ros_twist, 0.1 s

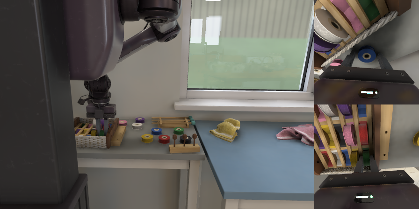R 379 -4 51, 0 0 -100, -1 -100 0, 17. L 618 64 15, 13 -11 -99, 66 75 0, 68. Camera -468 -228 411, 96 0 -27, 0 -100 1

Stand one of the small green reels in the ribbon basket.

right_twist: {linear: {x: 0.000, y: 0.000, z: 0.000}, angular: {x: 0.00, y: 0.00, z: 0.00}}
right_gripper: {position: 0.000}
left_twist: {linear: {x: 0.000, y: -0.004, z: 0.002}, angular: {x: 0.01, y: -0.04, z: 0.00}}
left_gripper: {position: 0.068}
